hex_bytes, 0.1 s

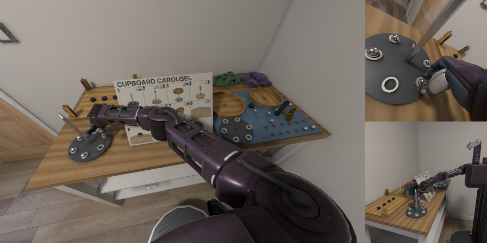R -396 497 355, 0 100 0, -87 0 49, 15, tips 13 20 105, 13 59 106, 6 36 57, -8 34 51, -18 34 46. Base. Head -26 49. Camera 526, 0 75 66, 100 0 0

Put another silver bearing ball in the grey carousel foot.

7FE7FB7FE800800800D038008008008008008008007F981A8018018118067F9811800800800800800
